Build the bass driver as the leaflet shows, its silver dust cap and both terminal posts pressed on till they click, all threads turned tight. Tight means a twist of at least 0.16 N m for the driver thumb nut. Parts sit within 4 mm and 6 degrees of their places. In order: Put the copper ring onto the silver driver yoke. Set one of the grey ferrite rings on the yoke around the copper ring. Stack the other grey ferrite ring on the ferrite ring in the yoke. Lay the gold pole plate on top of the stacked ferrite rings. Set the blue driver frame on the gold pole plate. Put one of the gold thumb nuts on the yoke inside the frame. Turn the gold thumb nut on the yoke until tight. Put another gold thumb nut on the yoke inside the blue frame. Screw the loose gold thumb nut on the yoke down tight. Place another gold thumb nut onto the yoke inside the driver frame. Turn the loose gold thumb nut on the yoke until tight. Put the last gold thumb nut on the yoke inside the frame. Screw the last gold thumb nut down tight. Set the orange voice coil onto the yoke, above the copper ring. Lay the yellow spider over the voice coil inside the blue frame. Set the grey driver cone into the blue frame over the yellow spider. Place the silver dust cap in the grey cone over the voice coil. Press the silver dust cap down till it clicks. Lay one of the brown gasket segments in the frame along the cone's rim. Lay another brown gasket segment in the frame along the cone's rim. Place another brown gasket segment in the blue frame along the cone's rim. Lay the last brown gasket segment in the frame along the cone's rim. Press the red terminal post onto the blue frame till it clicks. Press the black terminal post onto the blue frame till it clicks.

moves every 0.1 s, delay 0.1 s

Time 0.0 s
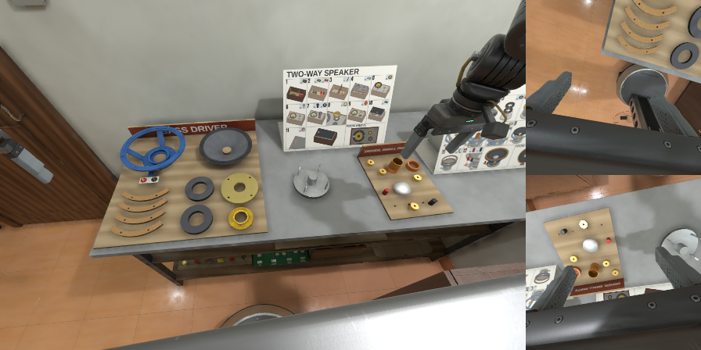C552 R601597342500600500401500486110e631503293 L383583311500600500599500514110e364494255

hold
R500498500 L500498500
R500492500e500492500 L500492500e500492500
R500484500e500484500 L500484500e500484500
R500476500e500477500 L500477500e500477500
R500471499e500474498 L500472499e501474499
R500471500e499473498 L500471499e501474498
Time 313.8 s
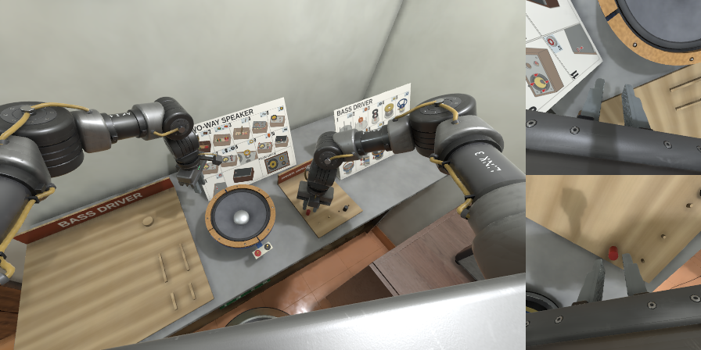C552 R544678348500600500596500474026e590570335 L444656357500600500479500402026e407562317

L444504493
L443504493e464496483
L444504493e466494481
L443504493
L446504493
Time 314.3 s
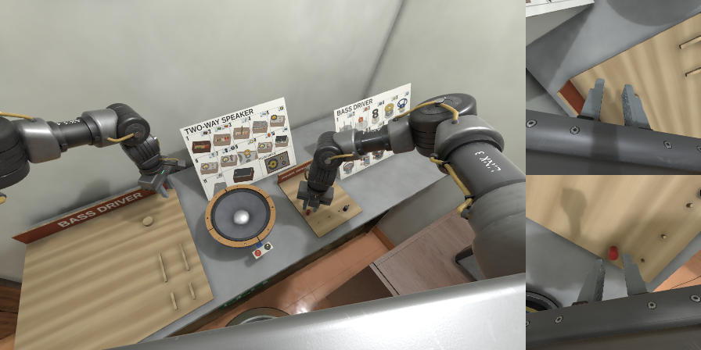C552 R544678348500600500596500474026e590570335 L416658354500600500479500402026e388560309

L451504494
L461503496
L474502497
R501500500 L487501498
L496500499
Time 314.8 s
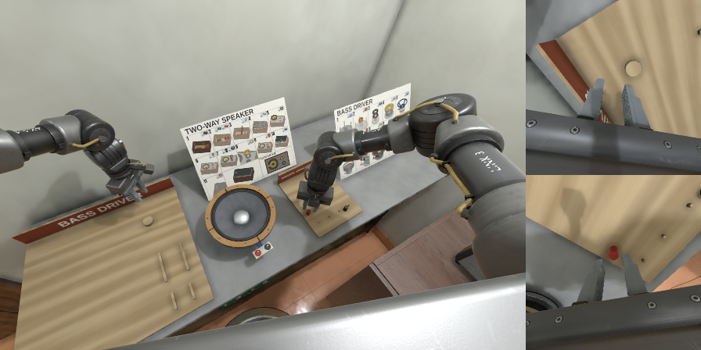C552 R544678348500600500596500474026e590570335 L395660352500600500479500402026e378560302

hold
hold
hold
R500508501
R500516501e493508500
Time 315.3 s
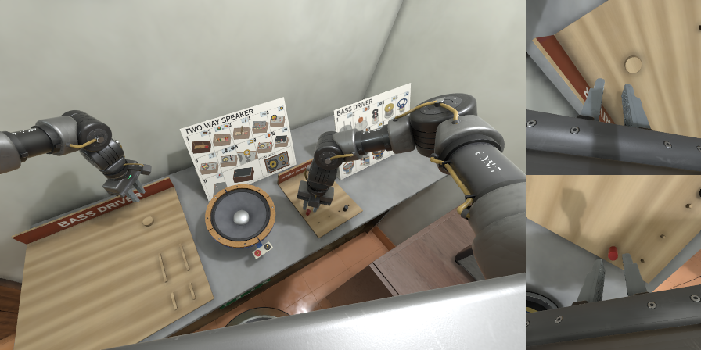C552 R544678349500600500596500474026e590570335 L394660352500600500479500402026e377560302

R500521500
R500517501 L500500500
R500511500
R500505500500500500474
hold
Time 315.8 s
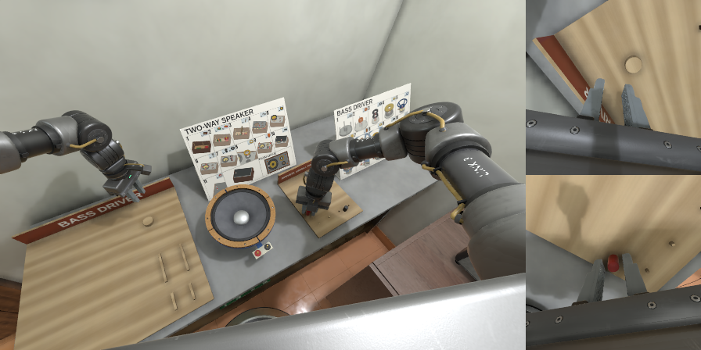C552 R544686349500600500596500474026e587574334 L394660352500600500479500402026e377560302

R500501500
hold
hold
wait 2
R500490499 L509500502500497500500
R498478497500498500500 L520499503500494500500
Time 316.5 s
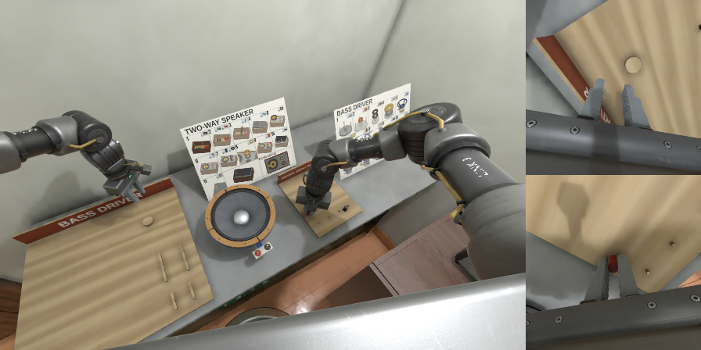C552 R544686349500600500596500474014e587575334 L394660352500600500480500402026e377560302

R491464491500495500500 L535499505500489500500
R484458482500490500500 L545498506500486500500
R475458472500485500500 L553498508500484500500
R469462466499481500500 L555498509500483500500e532503519
R465469462499479500500 L556499509500482500500
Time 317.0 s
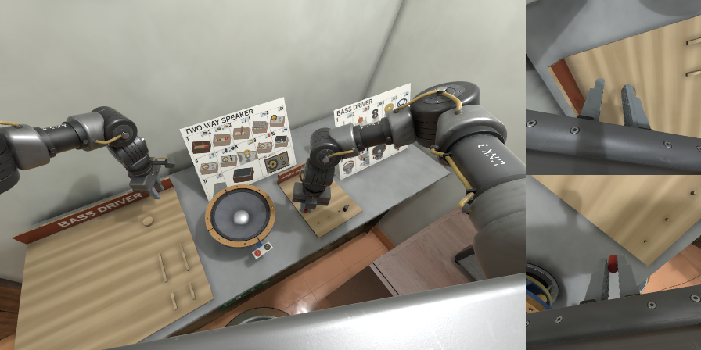C552 R537668341500600501599500488014e588565336 L413660355500600500500500400026e385563307

R464474461499479500500e465484508 L555498509500482500500
R463482460500479500500e459490507 L556498508500482500500
R463488460500479500500e454495505 L557498508500482500500
R464496459500479500500e453502503 L557498508500482500500
R464501461500478500500e451507500 L556498509500482500500
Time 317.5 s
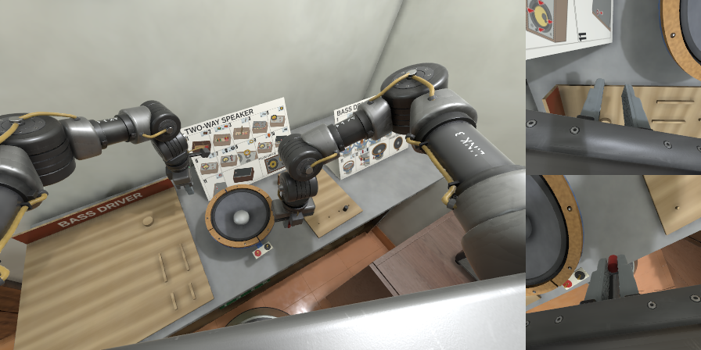C552 R519658322500600501597500523014e571558340 L440659359500600500530500405026e403565315

R466507462500479500500e450510497 L553499509500483500500
R467509464499481500500 L549499508501485500500
R474508471500485500500 L538499506501488500500
R482505480500489500500 L526499503500492500500
R491503489 L513503502500496500500
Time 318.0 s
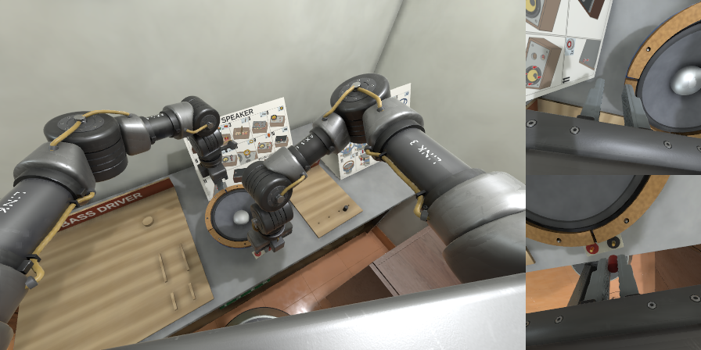C552 R504661306500600501585500552014e548563338 L463658362500600500553500415026e424568320

L506507501
L500510500
L500509500
hold
L500503500
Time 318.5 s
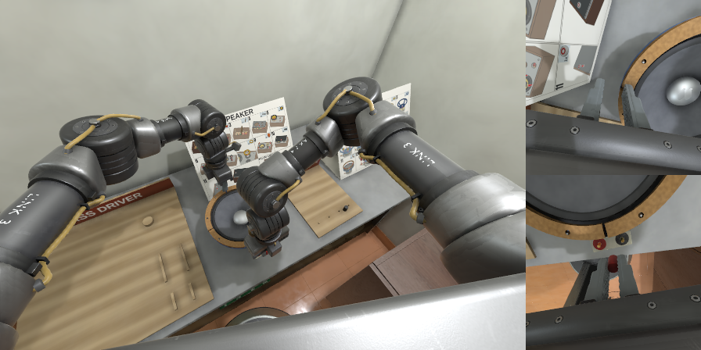C552 R503662304500600500584500554014e545564338 L465661363500600500555500416026e429570320

hold
R500500501
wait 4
R500500501
hold
hold
R493501502
R486502504
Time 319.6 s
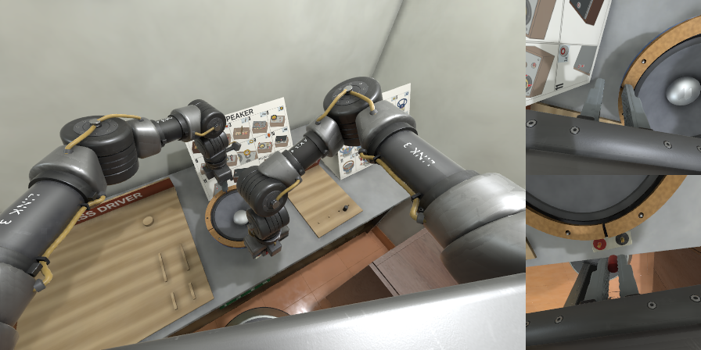C552 R503662305500600500584500554014e545564338 L465661363500600500555500416026e429570320

R483502504
R485502504
R490503503
R496505502
R499505500
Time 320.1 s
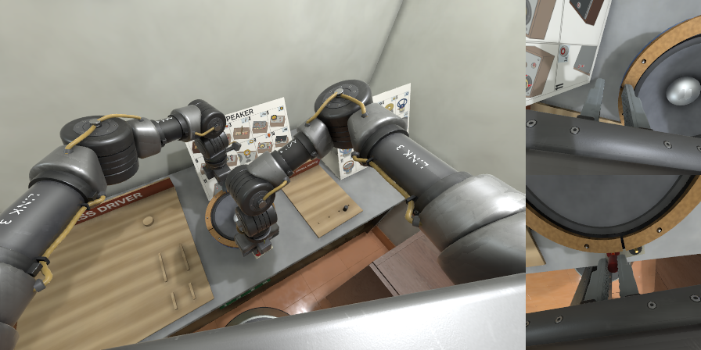C552 R496663307500600500584500554014e540565337 L465661363500600500555500416026e429570320

R500505500
R500505500
R500506500
R500508500
R500510501
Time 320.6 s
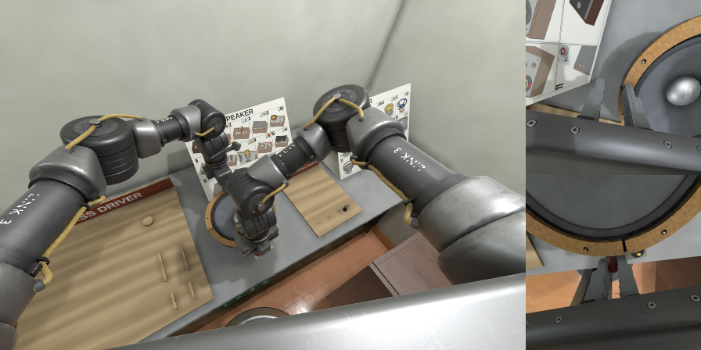C552 R496666306500600500584500554014e540567336 L465661363500600500555500416026e429570320

R500508501
hold
hold
R500504500
R500507500
R500510501
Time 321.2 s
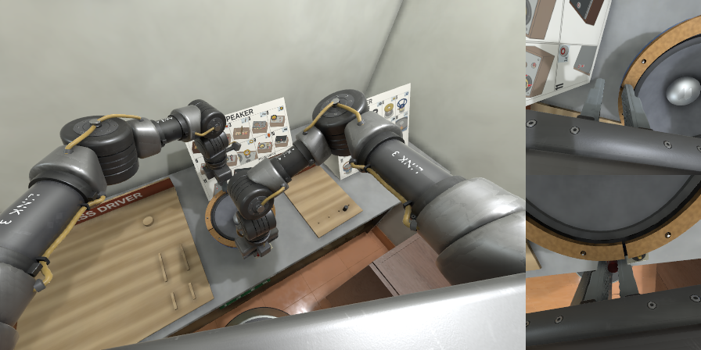C552 R496668306500600500584500554014e540569336 L465661363500600500555500416026e429570320

R500512501
R500512501
L500503501
hold
hold
